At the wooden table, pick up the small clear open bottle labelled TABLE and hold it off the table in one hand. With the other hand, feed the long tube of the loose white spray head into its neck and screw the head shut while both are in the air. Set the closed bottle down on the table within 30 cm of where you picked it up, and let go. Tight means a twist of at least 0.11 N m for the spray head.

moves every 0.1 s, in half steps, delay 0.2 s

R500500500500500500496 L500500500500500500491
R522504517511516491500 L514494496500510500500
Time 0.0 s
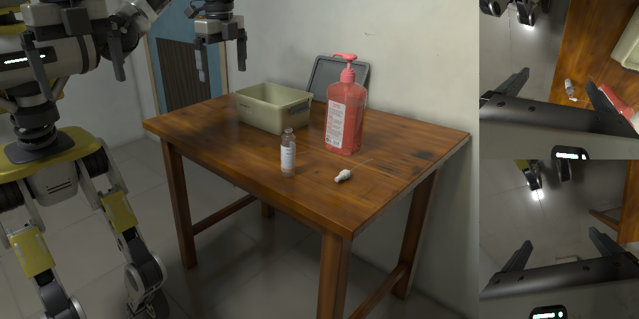C529 R434541391500600500574500567110e373492353 L486557462500600500574500567110e459497528

R556510543528540477496 L535482490500524500491
R578514558539554470500 L551476485500532500500
R583514562545556470495 L554476483500534500491
R581512563550556474500e511522491 L551476485500534500500
R581510561555554478496e514522494 L551476485500534500490
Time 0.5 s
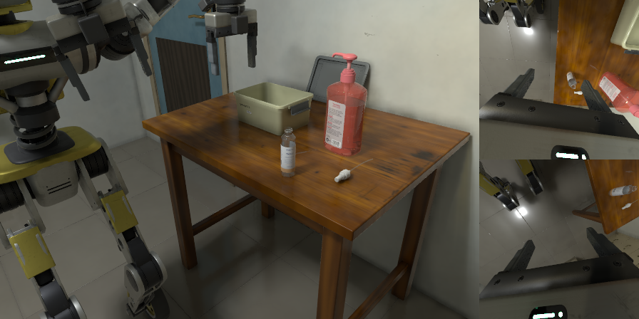C529 R449543403523595522590471533097e376496351 L496552459500600500587500549083e466499524

R581508561558550483500 L553476485500534500500
R579508561561548486495 L553476485500534500491
R579506561565544487500 L551476485501534498500
R577506560569540488496 L551476485501534498492
R576506558571534493500 L549476484498532499500
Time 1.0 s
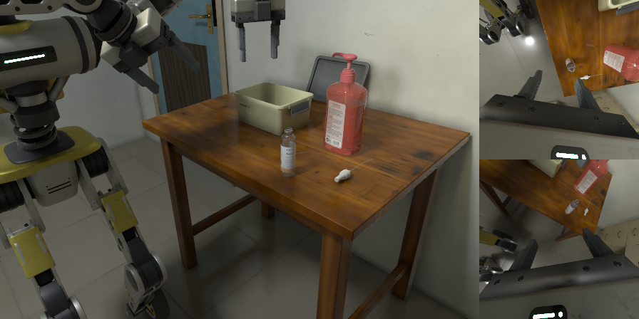C529 R471546419554568550584457468088e382504351 L510545455500600500598500518064e472496515

R576504558575530496496 L547478485498532499494
R575504555575526496500 L544480487500528500500
R571502554572520498500 L537482489500524500500
R551502537553512498500 L525488493501516498500
R522502515523506499500 L511496497501508498500
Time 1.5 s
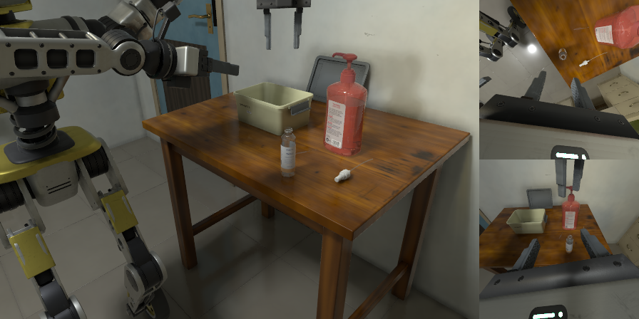C529 R491547435571525565569493428080e395523356 L523539451499600500600501490050e476493505

hold
hold
hold
hold
hold
R500508500e500514500 L500508500e497506501
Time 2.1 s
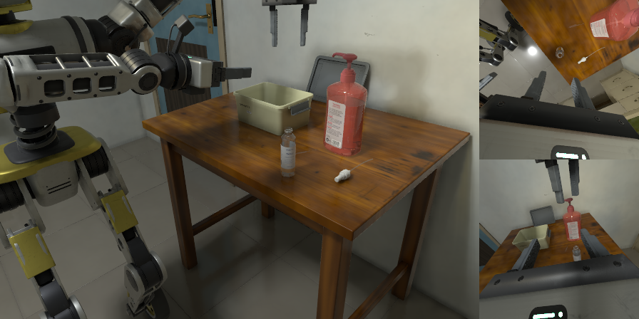C529 R494547437573518566567500426080e397528358 L524539450500600500599500487050e476493503

R500520500e500526500 L500520500e497520501
R501534498502500501500e500534500 L500532500e497532501
R500542500e500542500 L500542500e499540502
R500552500e500550500 L500552500e501544504
R500546500e500546500 L500548500e501542503
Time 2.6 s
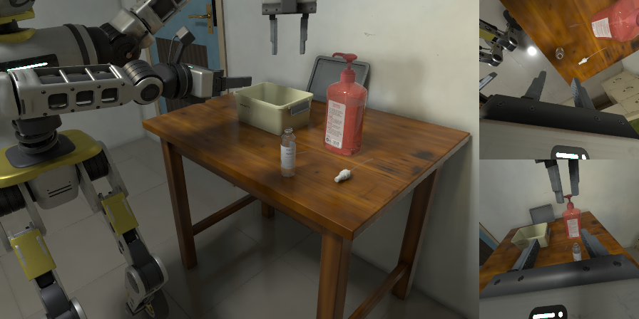C529 R494556437573517566567500426080e397535357 L524547450500600500599500487050e476499503

R502538501e500538500 L500538500e500538500
R500536500e500536500 L500534500e498538499
R500538500e500538500 L500538500e498540499
R500542500e500542500 L500542500e499542502
R500538500e500540500 L500538500e499540502
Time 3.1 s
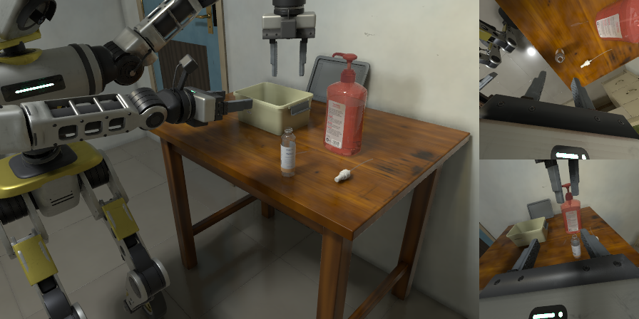C529 R494567437573517566567500426080e397547357 L524559450500600500599500487050e476511504

R500538500e500538500 L500538500e499538502
R500536500e500536500 L500536500e499536502
R500536500e500536500 L500536500e499536502
R500536500e500536500 L500536500e498536499
R500540500e500538500 L500538500e498538499
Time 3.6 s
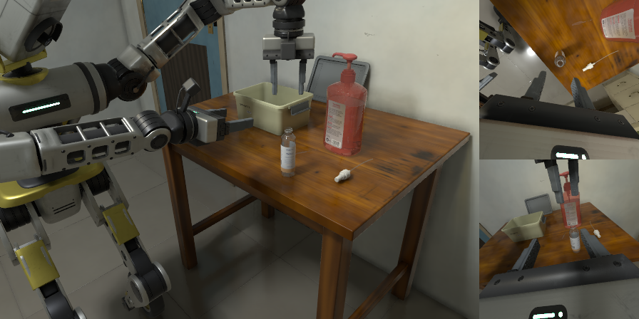C529 R494576437573517566567500426080e397558357 L524568450500600500599500487050e477521504

R500536500e500536500 L500536500e498538499
R500526500e500530500 L500526500e496536499
R500512500 L500514500e498522499
Le500506500
L500500500
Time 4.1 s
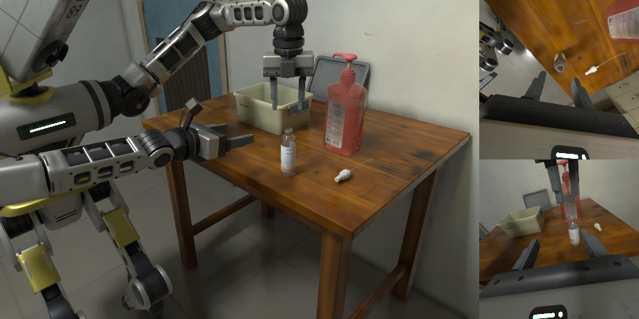C529 R494584437573517566567500426080e397566357 L524576450500600500599500487050e476530503

hold
hold
L500506500
L503532499
L505558497498498499497
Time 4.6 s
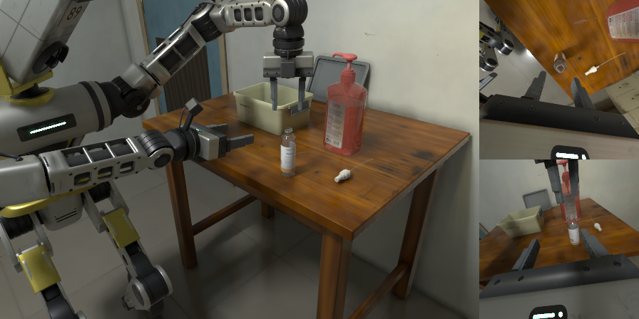C529 R494584437573517566567500426080e397566357 L524577450500600500599500487050e476530503

L505558497
L503544499
L501536498
L500532500
L500518500
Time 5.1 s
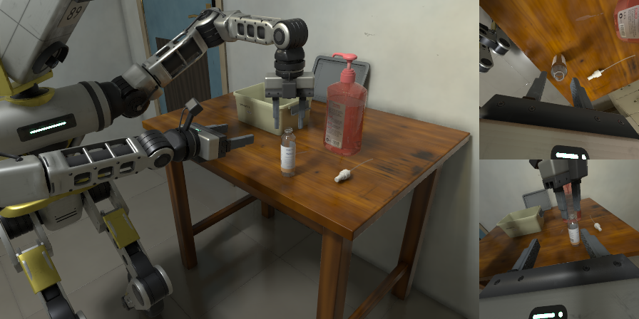C529 R494584437573517566567500426080e397566357 L525591450500600499599500487047e479535505

hold
hold
L500500500500500500460
L500500500500500500460
L500500500500500500462
hold
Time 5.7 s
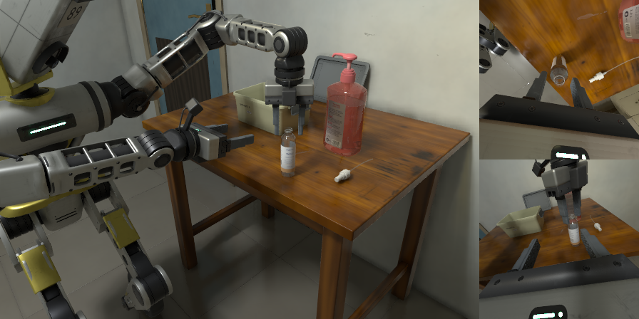C529 R494584437573517566567500426080e397566357 L525592450500600499599500488017e479536506

hold
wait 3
L500478500
L496456501
L478446497
L458450493
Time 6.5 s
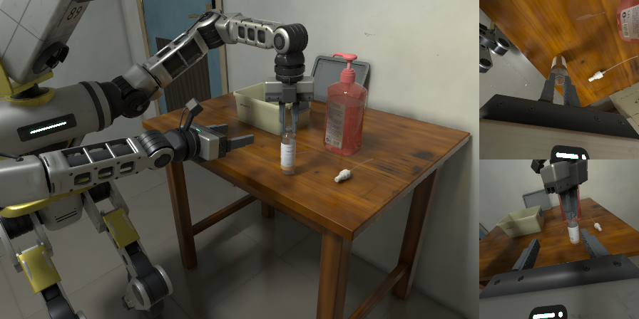C529 R494584437573517566567500426080e397566357 L524587450500600499599500488017e478535506

L440470490
L430490488
L436498490e482492517
L448500492
R500500500 L470500495
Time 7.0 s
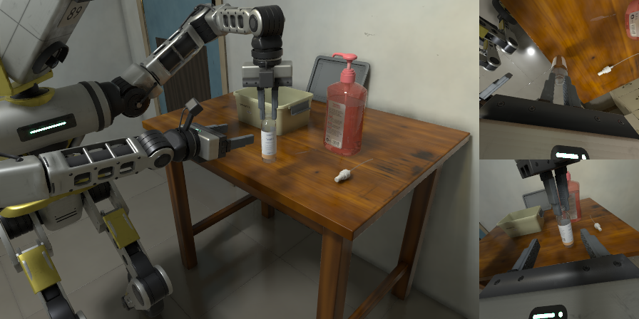C529 R494584437573517566567500426080e397566357 L508580447501600500599499487017e473531510

hold
hold
hold
R519522521500500500496
R538542539498500499492
R545540544
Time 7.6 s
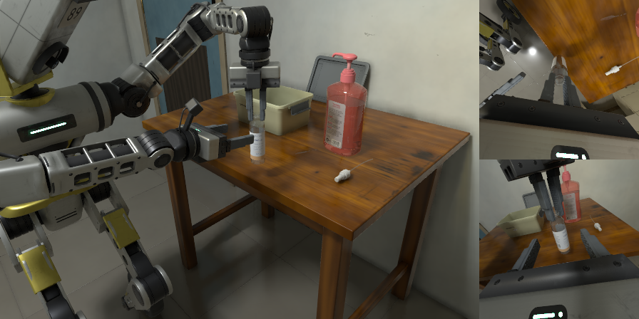C529 R496586438573517566567500426078e398568359 L505580447500600499599500488017e472531511

R540522538501500498500
R534514532
R528508524
R517504514
R505502504500500500497
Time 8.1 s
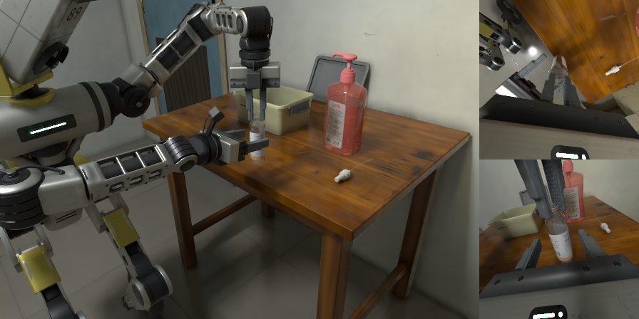C529 R506593448573517566567500426072e406581373 L505580447500600500599500488017e472531511

R500500500500500500497
R500500500500500500460
R500500500500500500460
R500500500500500500461
hold
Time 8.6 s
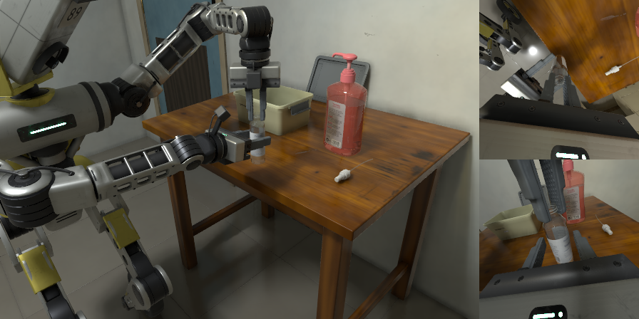C529 R507593449573517566567499426036e406582374 L505580447500600500599500487017e472531511

hold
hold
L500500500500500500529
R500500500
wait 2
L504474499500502500510
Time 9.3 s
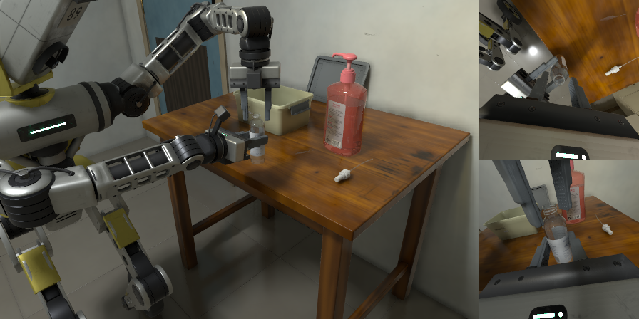C529 R507593449573517566567499426035e406582374 L505580447500600500599500487046e472531511

L509426499503504499500
L536428492511512491500
L580484485524528478500
L609538482532538472500
L612558483536540472500
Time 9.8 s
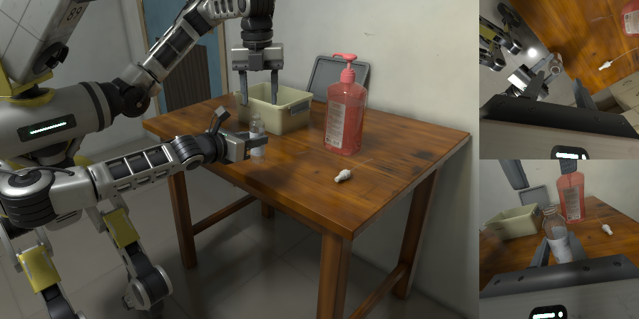C529 R507593449573517566567499426035e406582374 L514570445509599508597494476056e472524501

L606566483539538475500e539520424
L599576485541536477500e546542433
L594584488540534479500e546556439
L586588487540532481500e539556435
L575588488536528484500
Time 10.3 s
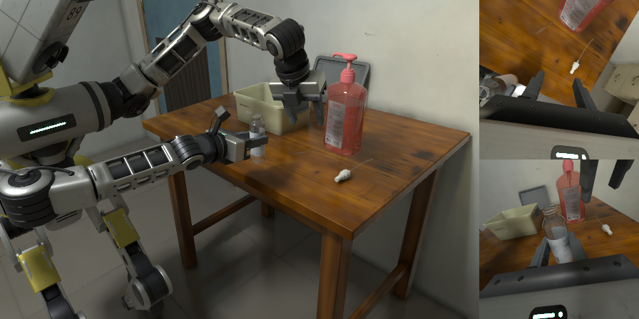C529 R507593449573517566567499426035e406582374 L540586441534588533582489444056e483532481

L564582491533524487500
L544560493524518491500
L520528496512508495500
L504506499503502497500
hold
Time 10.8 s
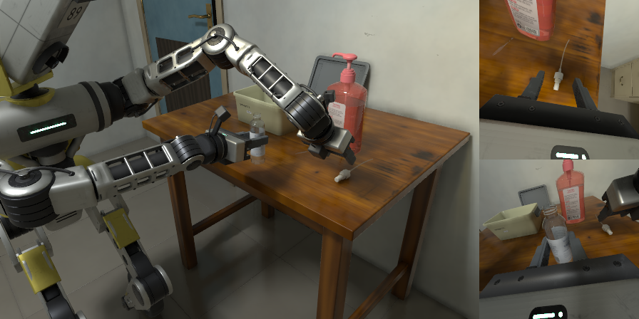C529 R507593449573517566567499426035e406582374 L557606438551572547568500427056e488542466

hold
L511528512500502500495
L521552521500502500492
L521554519
L513540511
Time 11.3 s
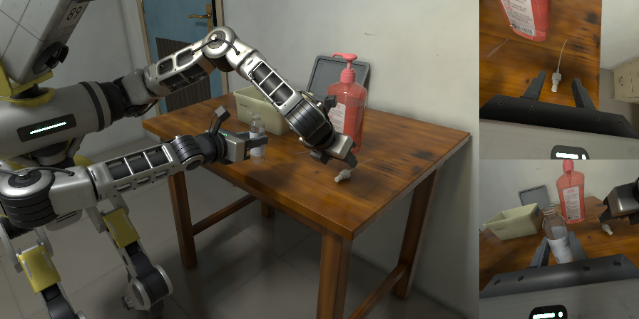C529 R507593449573517566567499426035e406582374 L559612440552571547567500426048e489545467

L506530506
L505524506
L501514503
L500504500500500500497
hold
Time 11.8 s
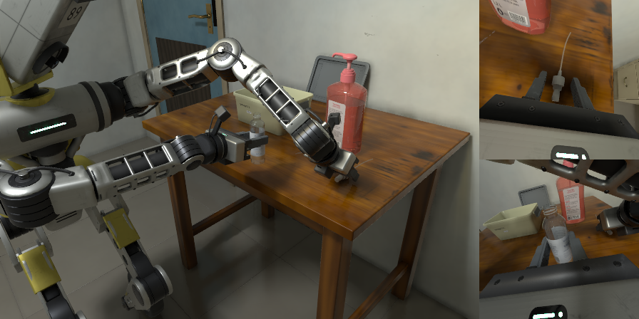C529 R507593449573517566567499426035e406582374 L561619442553571547567500426048e490549466

L500500500500500500460
L500500500500500500460
L500500500500500500477
hold
hold
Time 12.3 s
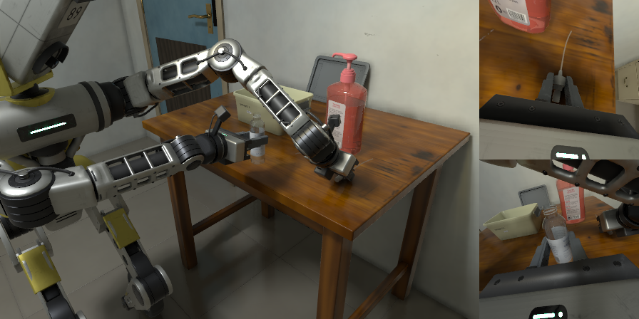C529 R507593449573517566567499426035e406582374 L561619442553571547567500426022e490549466

hold
L494474498497500501500
L484444497494498505500
L471418497487494508500
L461406498479492512500
L449398496472490516500
L442396498466488521500
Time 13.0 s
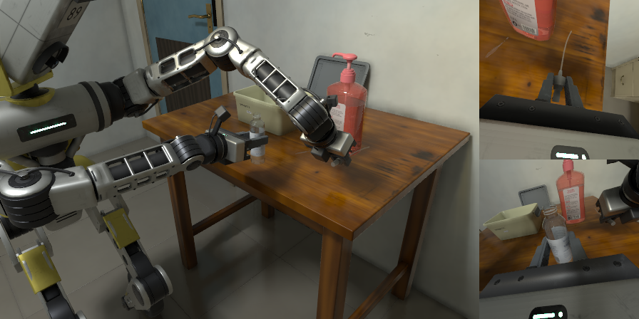C529 R507593449573517566567499426035e406582374 L555603442547578541570496428022e488540474

L438396497466488523500
L436396497463488524500
L434396498461486525500
L431396499458484527500
L427398498456484528500
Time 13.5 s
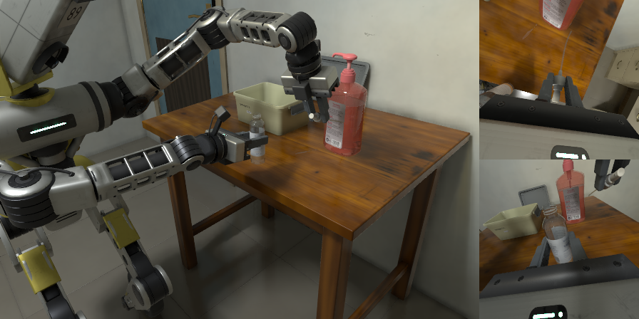C529 R507593449573517566567499426035e406582374 L536571441523597511580488441022e481532490

L424404501451482531500
L423418505447482534500
L426434510445482535500
L429454513445480535500
L434472517445480535500
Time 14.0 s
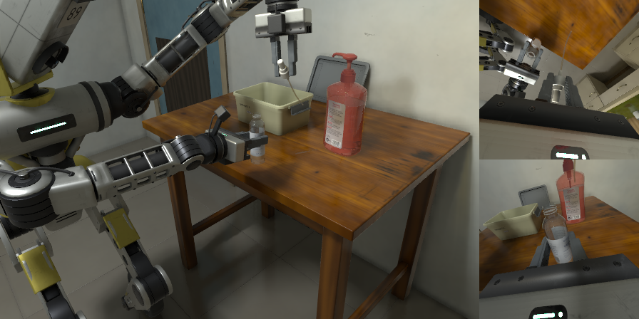C529 R507593449573517566567499426035e406582374 L517550442499595470590488459022e477534506

L440484519447482534500
L446488517452484531500
L468494509471490520500
L489498503
hold
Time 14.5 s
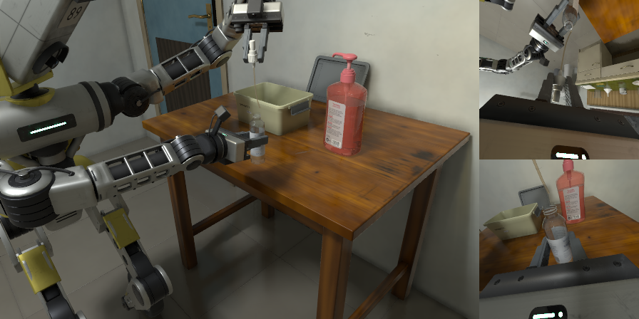C529 R507593449573517566567499426035e406582374 L503545446483571431597500476022e477556522

L500500500500500500500
L502504501
L502514501
L500528500
L503542499498500499500
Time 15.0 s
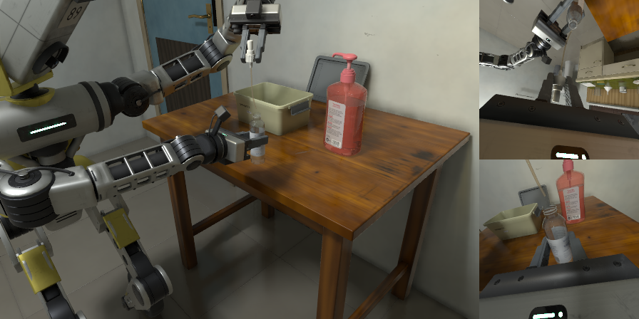C529 R507593449573517566567499426035e406582374 L503547446483571431597500476022e477558523

L504552499
L506562500
L507570498
L507568498
L504562499
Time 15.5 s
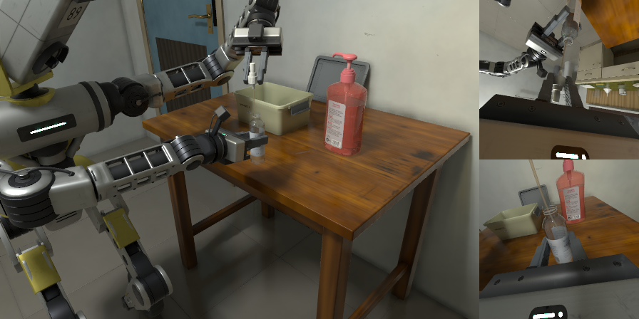C529 R507593449573517566567499426035e406582374 L504561446483570431597499476022e478572524

L502552501
L502538501
L500520500
hold
hold
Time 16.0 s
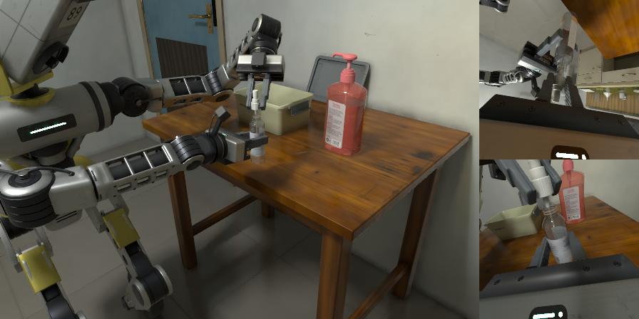C529 R507593449573517566567499426035e406582374 L505574446483570431597500476022e477582524

hold
L502506501
L503512499
L503514499
L500514500e494504506
L500514500e494508505
